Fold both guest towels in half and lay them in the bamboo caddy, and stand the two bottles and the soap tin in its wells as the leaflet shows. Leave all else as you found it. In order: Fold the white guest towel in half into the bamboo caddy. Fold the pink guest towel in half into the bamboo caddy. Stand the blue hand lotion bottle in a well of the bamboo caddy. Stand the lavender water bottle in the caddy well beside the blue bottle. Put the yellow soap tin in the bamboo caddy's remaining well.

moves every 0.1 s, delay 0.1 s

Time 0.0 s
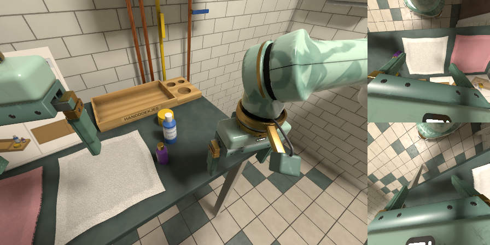C543 R531576292500600500403500474110e602523302 L454546278500600500403500475110e390497244

hold
L500499499 B501497504
B504490515
L501500500 B509480530
R501500500 B513471543
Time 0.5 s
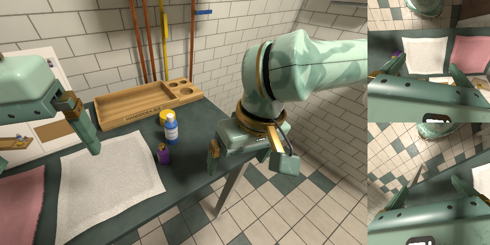C543 R531576293500600500403500474110e602523302 L454546278500600500403500475110e391497245

L501500501 B517463555
B520457564
B522453571
B523452573
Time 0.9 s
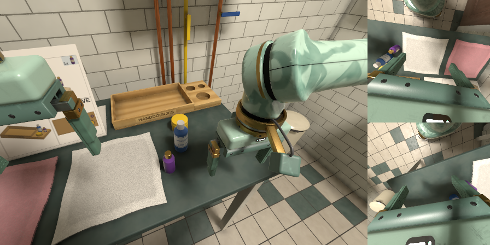C543 R531576292500600500403500474110e602523302 L454546278500600500403500475110e390497244

B523453572
B522455568
B519460561
B516466551
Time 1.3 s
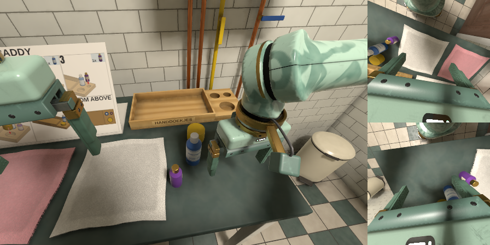C543 R531576292500600500403500474110e603523298 L454546278500600500403500475110e389497245

B512474539
B507483525
B503493510
hold
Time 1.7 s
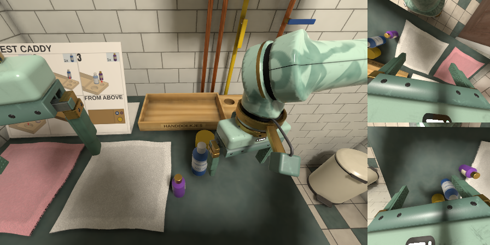C543 R530576292500600499403500474110e602523301 L454546278500600499403500475110e390497244

hold
hold
hold
R492496500500493499492 L497503503500493499492
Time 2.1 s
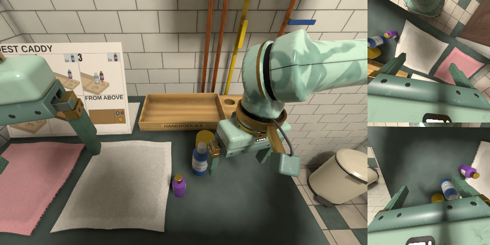C543 R531576292500600500403500474110e602523302 L454546278500600500403500475110e390497244

R483492501499485499483 L494506506499485499483
R479491501499482499500 L491508507499482498500
R480492501499482499492 L492508508499482498492
R481491501499482499500 L493508507499482498500
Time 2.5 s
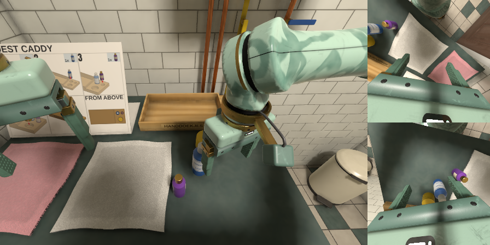C543 R524573293502600499411501455085e595521305 L452549280502600498410501456085e389497243

R481491502499482499491 L493508507499482499491
R481492502499482499500 L493508507499482499500
R480492501499483499492 L493507507499482499492
R480492501499483499500 L493507507499482498500
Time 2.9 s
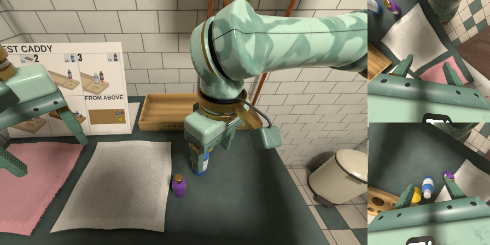C543 R514569294505600498428502430068e582519310 L448553284505600497428502431068e387499242

R481491502499482499491e475501506 L492507508499482498491
R481491502499482499500 L492508508499482498500
R481492502499483499492 L493508507499483499492
R481492501499483499500 L493508507500483499500
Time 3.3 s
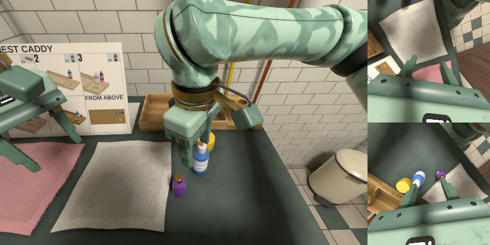C543 R507566295507600497446502416051e575519312 L445557287508600497446502416051e386500242

R480493501500482499489 L493508508500482498489
R480497502500483499500 L492512508499483498500
R479504502499484499500 L492516508499484499500
R479513502499486499500 L492522508499486499500
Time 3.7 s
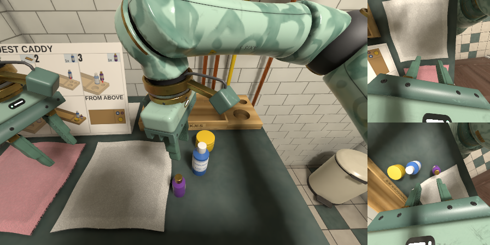C543 R498564296510600498470501405040e564519313 L442561291511599498470501405040e385502241

R478520502500487499500e473523504 L492528509499487499500
R476529503500488499500e474532504 L491535509500488499500
R475537503500490500500e473536502 L490540509500489499500
R475543502500491500500e475541500 L490543509500490499500
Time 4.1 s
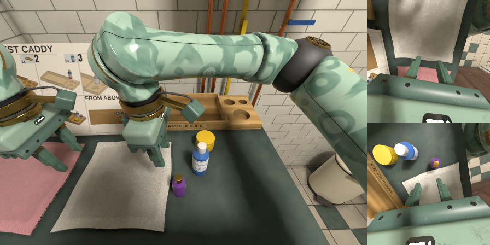C543 R488575297512599499489500401040e553528315 L438575295513599499489500401040e383507243

R477542502500491500500e478541498 L491541509500491499500
R486527501500494500500 L495526506
hold
R500500499
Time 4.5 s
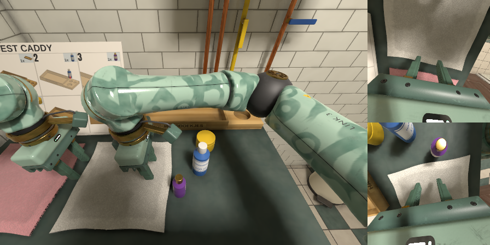C543 R480588298513599500499500400040e544543314 L436589298514599500499500400040e381515246

hold
R500500500
hold
R502508499 L502508499500499500500
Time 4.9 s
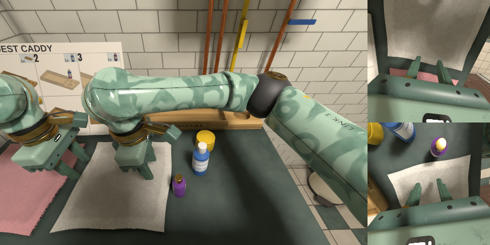C543 R480589298512599500499500400040e544543314 L436588298514599500499500400040e381515246

R503525500 L506523498
R503533501500499500500 L508530499
R501528501e502526496 L507526500
R500517499e500518496 L505517499
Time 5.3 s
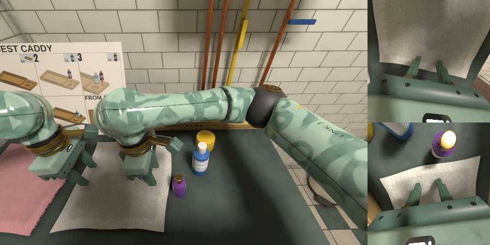C543 R481599298512599500500500400040e545550313 L438598298514599500500500400040e382519249

R500508499 L502508498
R500507499500500500490 L501505499500499500490
hold
R501506500500500499490 L499505499500500500490
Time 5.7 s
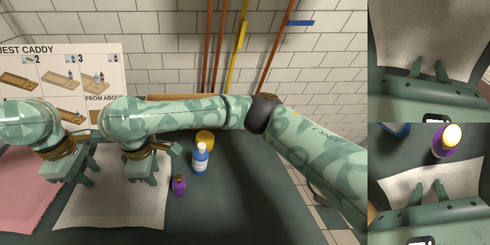C543 R481601299512599500500500400031e545555313 L438601299513599500500500400031e382521252

R502506500500500499490 L499505500500500499490
R503506501500500499490 L498505501500500499490
R503506501500500499490 L497505501500500500490
R503506502500500499493 L497505501500500500492
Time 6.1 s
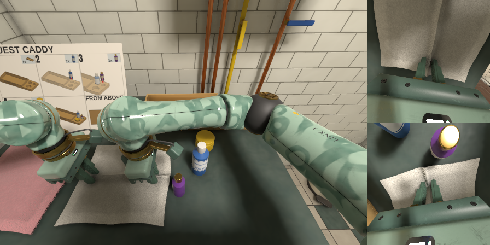C543 R481601298511599500500500400014e545555313 L438601299514599500500500400014e382521251

R503506502500500499493 L497505500500500501493
hold
L498505500
hold
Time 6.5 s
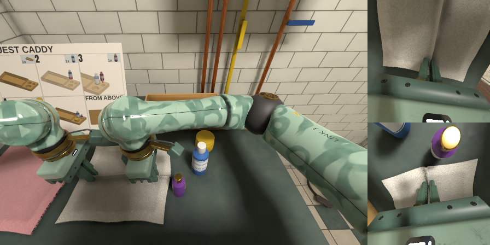C543 R481601298511599500500500400006e545555313 L438601298514599501500501400006e382521251

R503494501 L498493500499500500500
R503472501 L498471500
R502453503e500460505 L500452502501500500500
R504446504501500500500e500456502 L503445504502500501500
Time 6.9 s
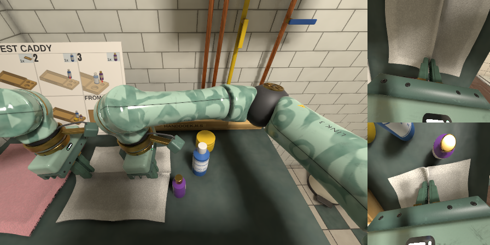C543 R482590298512599500500500400006e545545314 L438590298514599501500501400005e382515248

R506449510502500500500e506457501 L505448510503500501500
R509452517503500499500e508460499 L507451517504500500500
R512455522503500499500e512463498 L509455522505499500500
R514457528504499500500e516459495 L511456527507499501500
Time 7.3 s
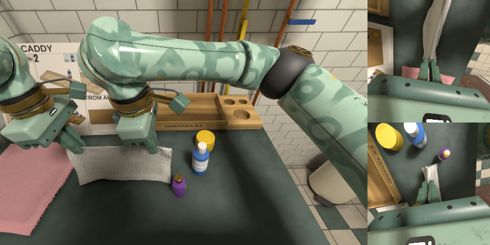C543 R484572304512599503501503400006e547532314 L441571304514599505500505400005e385508246

R517461532505499500500 L514459531508499501500
R519463535506500499500e519468493 L515461534509500501500
R520469537506500499500e519476494 L517468536509500500500
R523476538507499499500e519482495 L519475538510499500500
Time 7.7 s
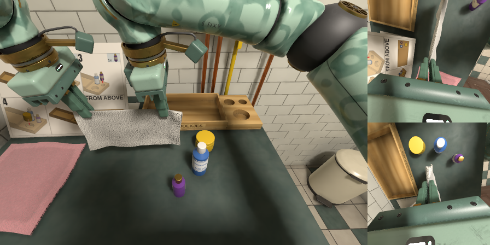C543 R491555318511599510501510401006e555517312 L447555317514598516501516401005e393500251

R527484540507500500500e522490497 L523482539510499501500
R530492541507500500500e524501500 L526490540511500501500
R533501541507500499500e525512503 L529498541511500501500
R535508542507500499500e525521505 L530505542511500501500
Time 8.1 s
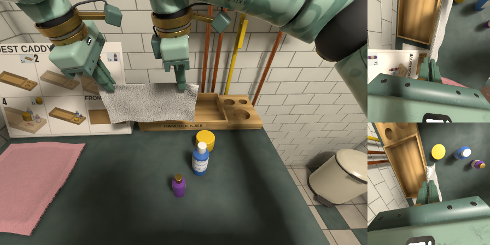C543 R502549335511598520502519402006e564512311 L458549334514594530502530405005e404498260

R536511543508500499500e524525505 L531509543511500501500
R536512543508500499500e522527504 L532510543512500501500
R533514544507501499500e516529504 L529511543512499501500
R528515546507501499500 L523511543511499501500
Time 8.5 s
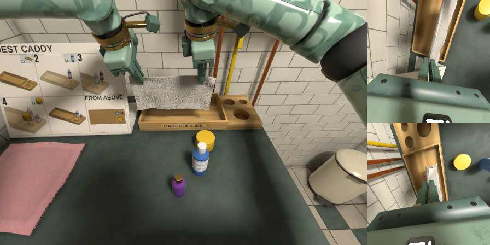C543 R516554353510595529502529404005e574522313 L472554352514589543502544410005e418503270

R521516548507500499500 L516513544510500501500
R513517550507500499500 L508514545510500501500
R507518551507501499500 L502515545510500501500
R504519552507501499500 L498516545509500501500
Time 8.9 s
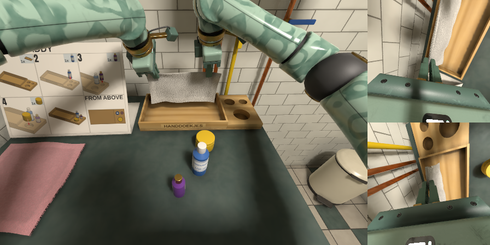C543 R523561376510592538501538407005e571537315 L479561373514582556501556417005e434516281

R503516540505500498500e476516502 L496512535507499501500
R503509520 L496505517
L496498504503499501500
L496498500
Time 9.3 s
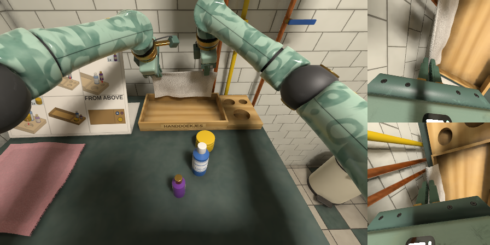C543 R523565387510591541502541409005e564540316 L480565383514579560502561421005e442524283

hold
hold
hold
hold
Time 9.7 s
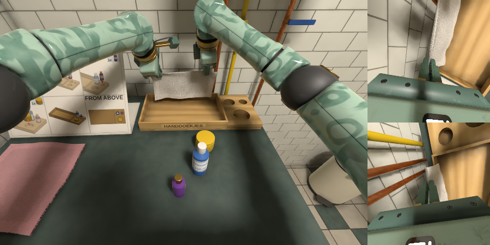C543 R523565387510590542502542409005e565541316 L479565383513578561501562421005e442524283

hold
hold
hold
hold
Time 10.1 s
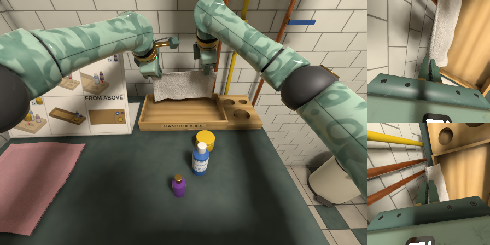C543 R523565387510590542502542409005e565541316 L479565383513578561501562421005e442524283

hold
hold
hold
hold
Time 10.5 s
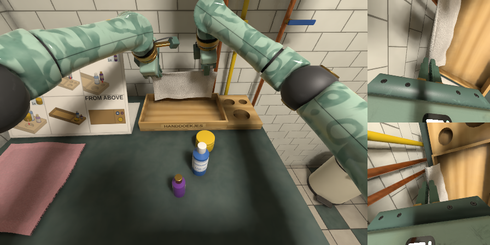C543 R523565387510590542502542409005e565541316 L479565383513578561501562421005e442524283

hold
hold
hold
R502513498 L497510498499500500500
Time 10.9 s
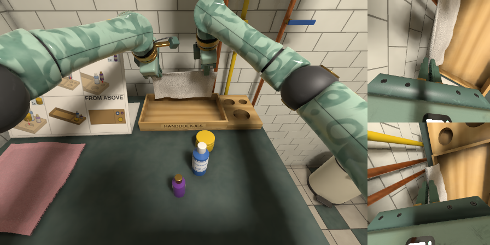C543 R523565387510590542502542409005e565541316 L479565383513578561501562421005e442524283

R501525494499500499500 L498523495498500500500
R502531484497500499500 L499529486493500501500
R502529474495500499500 L499528477489499501500
R503528467493500499500 L498527471487499500500
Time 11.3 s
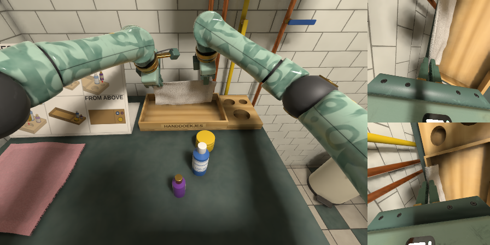C543 R523575382511591539503539408005e568546315 L480575379514582555501556417005e440526284

R502529466492500499500 L498527470486500500500e491501500
R501530467492501499500 L498528470485500500500
R502529466492501500500 L498527469485500501500
R502528465492500499500 L498526469485500501500
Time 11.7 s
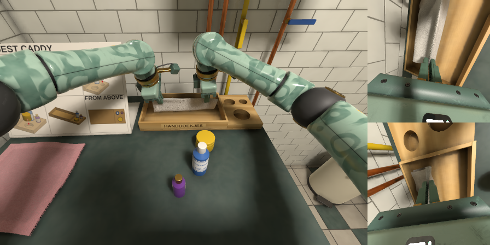C543 R523587368511595529502529404005e575552313 L480587366514591538501538408005e436527283

R502527467493500499500 L499525470485499500500
R502522476494500499500 L498520477489499500500
R501515485496500500517 L498513486493500501517
R501508492 L498507492496500501500
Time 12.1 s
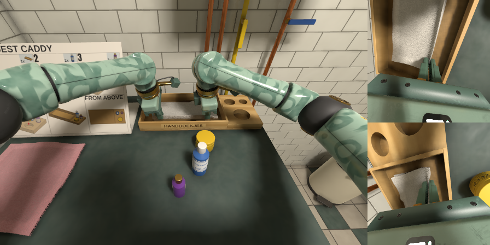C543 R523596357511597521503521402008e580556312 L480596356514597522502522402006e434531284

R501504496 L500503496498500500500
R500501498499500499500
hold
hold
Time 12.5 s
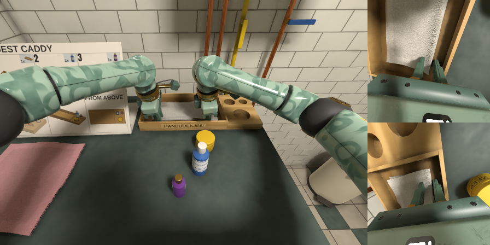C543 R524598356512597519503519402022e581557311 L480598355514597519502519402022e434532284

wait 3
L499499499
hold
L500498499
hold
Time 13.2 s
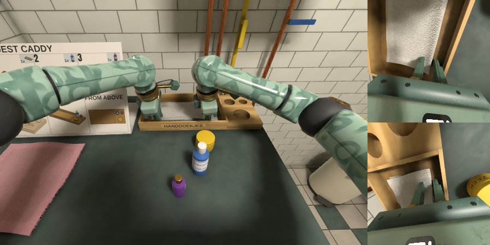C543 R524598356512597519503519402022e580557311 L479597355514597519501519402022e433532284

R500499499
L500500499
Re503489501
Re505478503
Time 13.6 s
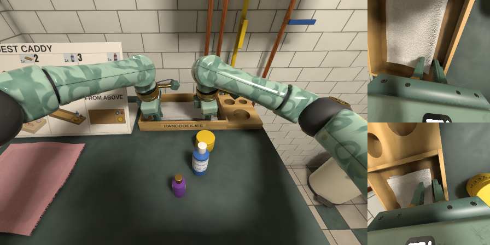C543 R523598355512597519503519402022e580557311 L479597355514597519501519402022e433532284

R500499499e505473503
Re503472502
R500498500e502472501
R499498500500500501500e500472501
